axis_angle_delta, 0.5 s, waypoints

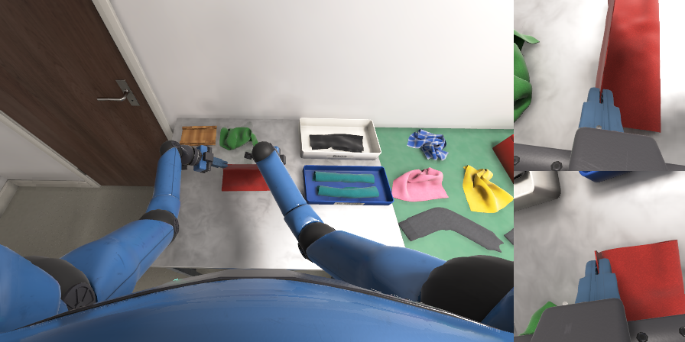R 591 -90 88, 35 -31 -89, -93 0 -37, 2. L 592 138 86, 17 -72 -68, -97 0 -24, 2. Base. Head 0 60. Camera 96 0 896, 50 0 -87, 0 -100 0

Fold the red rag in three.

right position: -2.1 -0.3 -0.6; rotation: -0.12 -0.99 0.01 7.5; gripper: 0.0
left position: -2.1 0.2 -0.8; rotation: 0.22 -0.97 0.07 8.2; gripper: 0.0
base: 0.0 0.0 0.0
